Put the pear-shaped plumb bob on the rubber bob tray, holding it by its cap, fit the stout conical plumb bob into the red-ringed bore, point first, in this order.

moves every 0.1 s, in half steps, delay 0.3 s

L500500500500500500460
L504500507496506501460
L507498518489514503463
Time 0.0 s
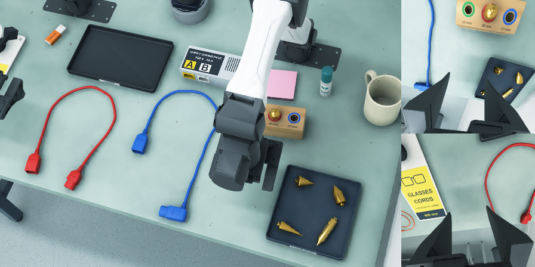C563 R350792430502600503595499467075 L490793383500600502595501468075

L511494531480522505500
L511488537476526510500
L513486543474528511500
L518490550476526512500
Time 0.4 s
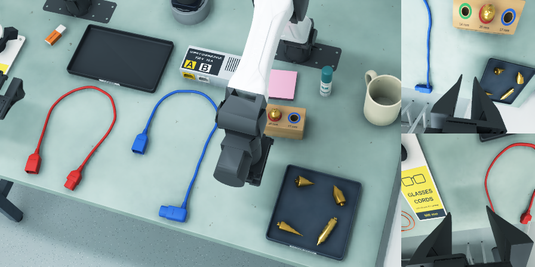C563 R350792430502600503595499467075 L491794385499600499593501463025

L520494558476528512500
L522494563477528514500
L523494561477528514500
L525496560479528515500
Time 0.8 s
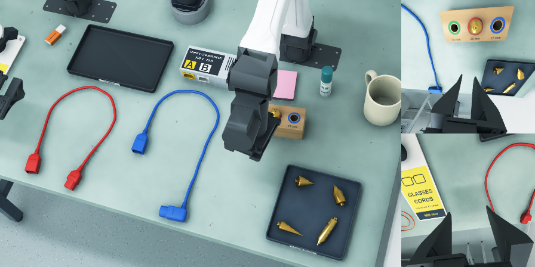C563 R350792430502600503595499467075 L494792393491598484586500448025

L523500556480528517500
L520502550480528517500
L515506538481526515500
L511510531484522515500
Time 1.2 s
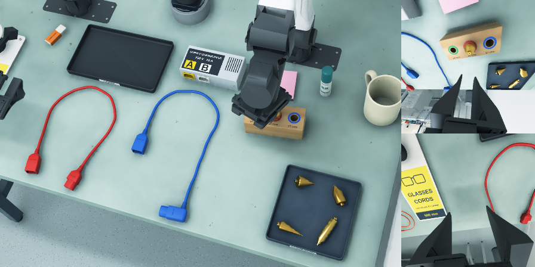C563 R350792430502600503595499467075 L498791404478594473575498434025

L507510521489516511500
L503508511
hold
hold
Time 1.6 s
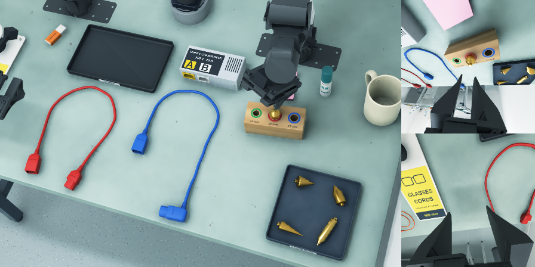C563 R350792430502600503595499467075 L501791411465588467564497423025

L500504500
L500514497500500500500
L500524497500500497500
L501532496
L501534496
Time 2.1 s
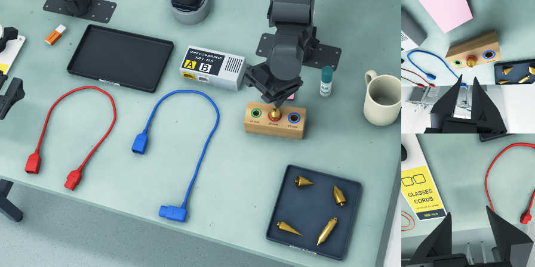C563 R350792430502600503595499467075 L501792412463587467563497422025

L499528499501500499500
L499522499
hold
hold
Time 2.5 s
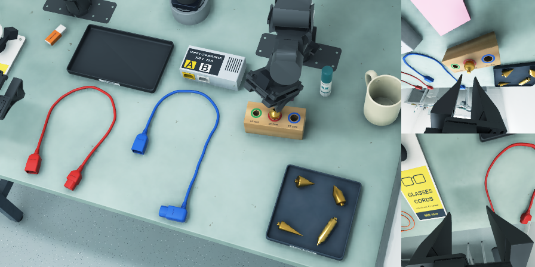C563 R350792430502600503595499467075 L502797411464587466563496422025

hold
L500508503501500499475
hold
hold
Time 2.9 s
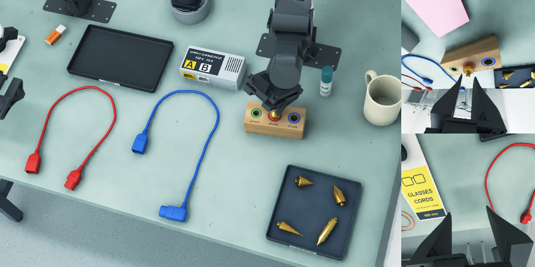C563 R350792430502600503595499467075 L501798411464587466563496422025

hold
L500500500
L500476500
L500448500501500499500
L500436489504506490500
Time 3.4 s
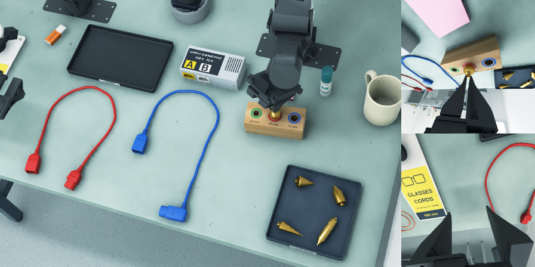C563 R350792430502600503595499467075 L501798411464587467562496422007

L498438469504514485500
L499454453507522479500
L504470446510524476500
L505482439512524472500
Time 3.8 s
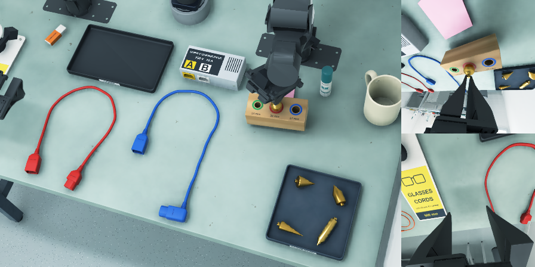C563 R350792430502600503595499467075 L502793413468591474561499421007

L505490434513524471500
L508500428515524469500
L512512429516524468500
L515518430515524466500
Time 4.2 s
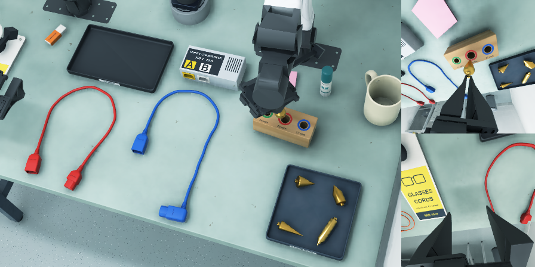C563 R350792430502600503595499467075 L503789404481597487549498413007

L517522428515524466500
L517524425513524465500
L517526422512524463500
L514528425512524463500
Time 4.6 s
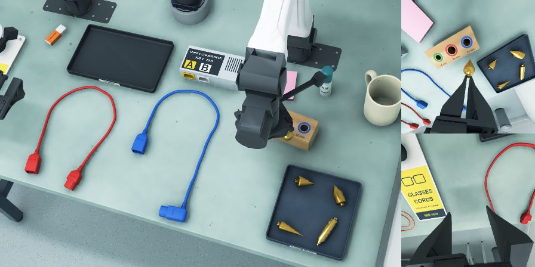C563 R350792430502600503595499467075 L506792390503600500533499406007

L514530431510524462500
L514530439509524463500
L515526444508524462500
L514524448506524460500
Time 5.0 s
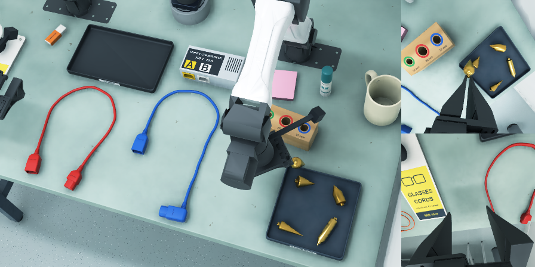C563 R350792430502600503595499467075 L509797377522597505521500402007

L511522453505524462500
L509522461502522465500
L505522465500520469500
L503514475
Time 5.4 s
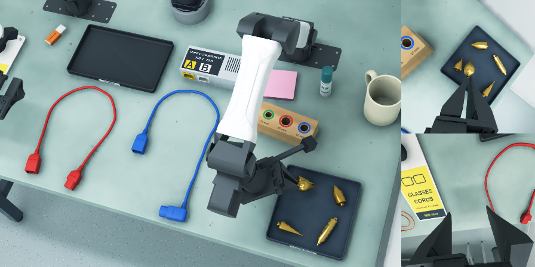C563 R350792430502600503595499467075 L511803367544590504507500400007

L500504483499508490500
hold
hold
L509504494
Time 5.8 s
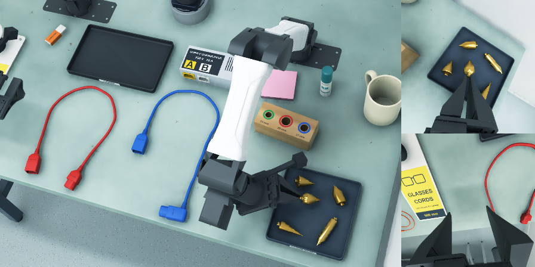C563 R350792430502600503595499467075 L512807363557582500498501400007

L516512496500502494500
L516518502
L517518503
L516516502
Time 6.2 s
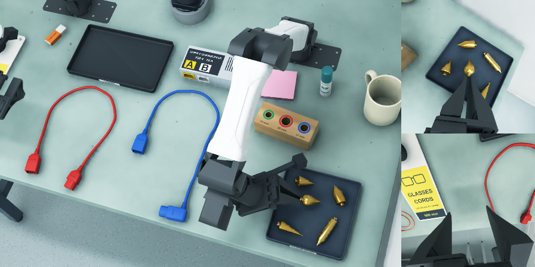C563 R350792430502600503595499467075 L512808362557582499498501400007

L514510500
hold
hold
hold
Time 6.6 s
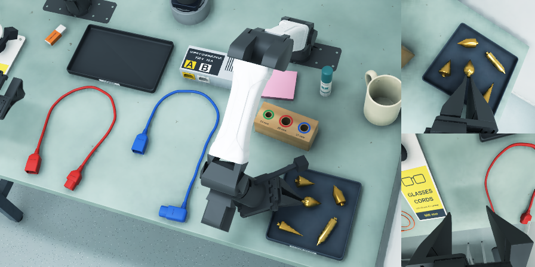C563 R350792430502600503595499467075 L513811363557582499498501400007

L511502500503502494517
hold
hold
hold
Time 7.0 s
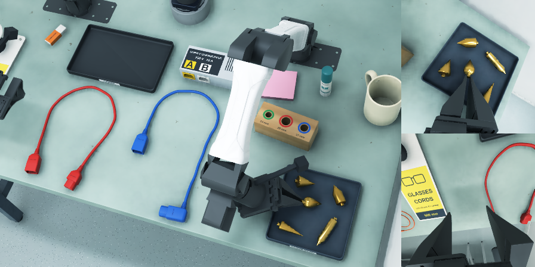C563 R350792430502600503595499467075 L513811363557582499498500400008

hold
hold
hold
L511502500503500494500
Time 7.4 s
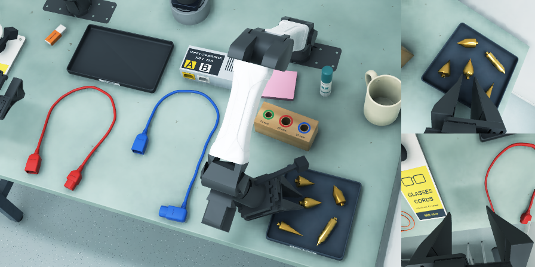C563 R350792430502600503595499467075 L513811363557582499497501400024

L511502500503500494520
L507488507503504494500
L501468516503508494500
L501458535502512493500
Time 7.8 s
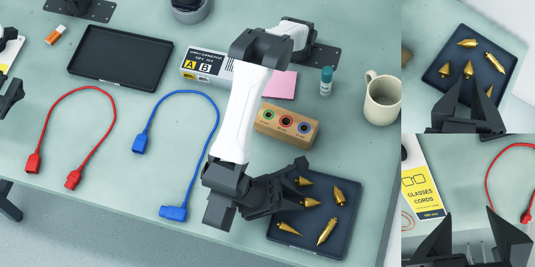C563 R350792430502600503595499467075 L514811363557582499498501400028

L496456551499514496500
L494468554497514497500
L496486545497512497500
L500498531
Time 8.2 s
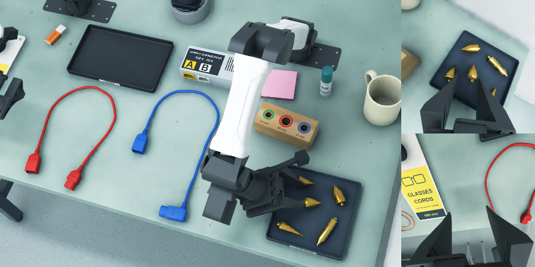C563 R350792430502600503595499467075 L514808367560580499493503400044

hold
hold
hold
L494510503497502500500
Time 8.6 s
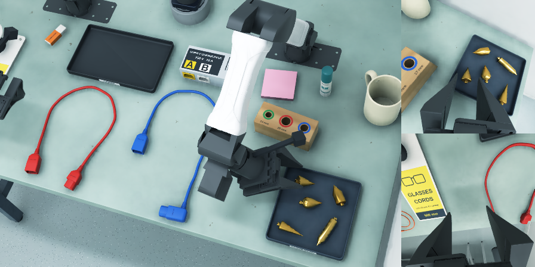C563 R350792430502600503595499467075 L513806375560580496488504401044

L490528504499500501500
L490536504
L491540503
L494538506503500500500
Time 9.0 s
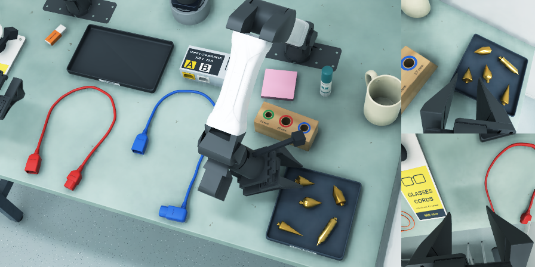C563 R350792430502600503595499467075 L513808376560580495488504401044

L497532508
hold
hold
hold
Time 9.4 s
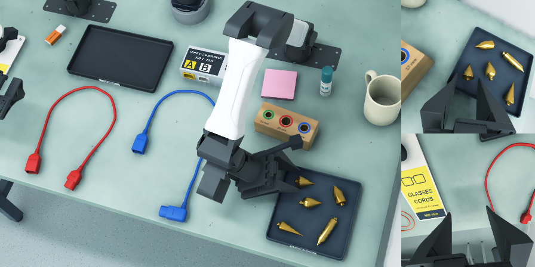C563 R350792430502600503595499467075 L512813375560580495488502401044

L496512504503500500460
L496512504503500500460
L497512503503500500464
hold
L497508503503498503500
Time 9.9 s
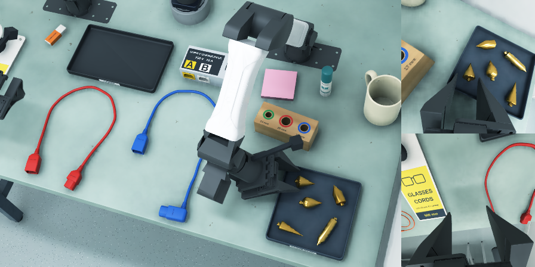C563 R350792430502600503595499467075 L512813376560580495488503401035

L499492501501498513500
L497474500501496527500
L494460503501492538500
L496452507499492542500
L498450513499492540500
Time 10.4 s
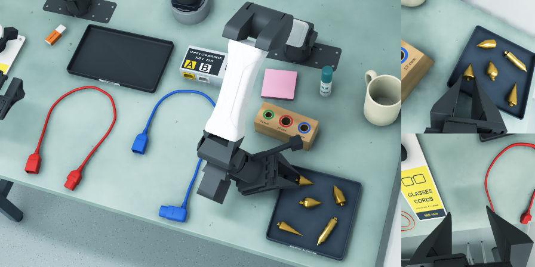C563 R350792430502600503595499467075 L512813375559580495488503401026

L501450521499492540500
L501452533501492538500
L501452541499492540500
L498454549499492540500
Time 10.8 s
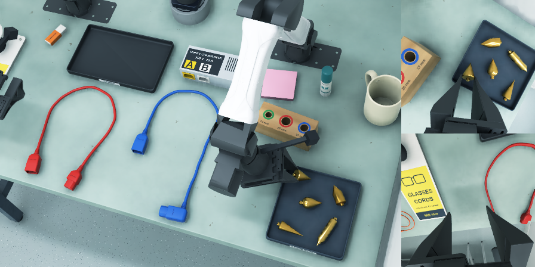C563 R350792430502600503595499467075 L511807378535594500493502400026

L498458555498492538500
L496464559499492537500
L495468561498492538500
L493474562498492538500
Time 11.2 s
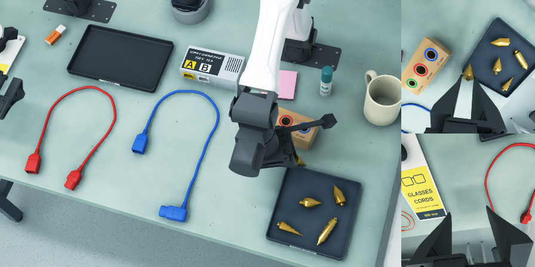C563 R350792430502600503595499467075 L511800383513599500498501400026

L493478562495492538500
L493482556494492540500
L495486549494492540500
L495492544494492540500
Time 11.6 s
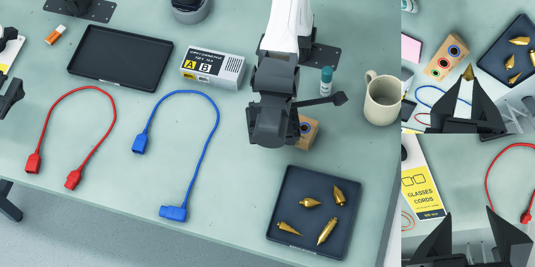C563 R350792430502600503595499467075 L509794395485599499504499400026

L494498540494492540500
L494504534492494535500
L495506527492494530500
L496504515494496520500
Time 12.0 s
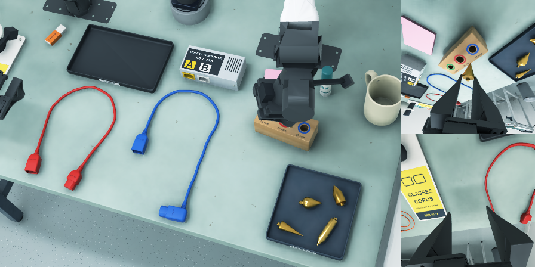C563 R350792430502600503595499467075 L508792402463593494510497401026

hold
hold
hold
L499510499499500504500
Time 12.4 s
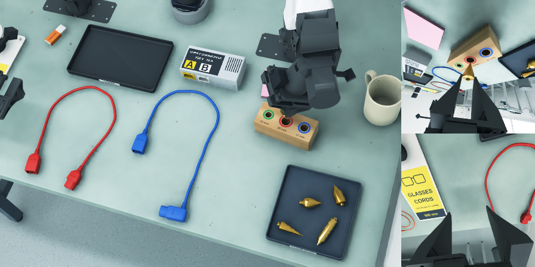C563 R350792430502600503595499467075 L508793408447584490515497401026

L497524497503500506500
L497532497
L494536497503502506500
L496534499
